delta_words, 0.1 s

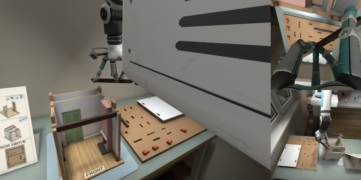R -69 176 571, 7 100 5, 18 -6 98, 6, tips 0 -11 146, 95 -31 143, 6 9 146, -6 9 145, -89 -30 145. Base. Camera 469, 2 36 93, 100 -5 0

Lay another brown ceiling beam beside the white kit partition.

R left 50 up 2 near 43 tipnear 2 ccw 19 tipleft 2 open 1t500524483i504499497m489481485r510482487l500500500 B500500500
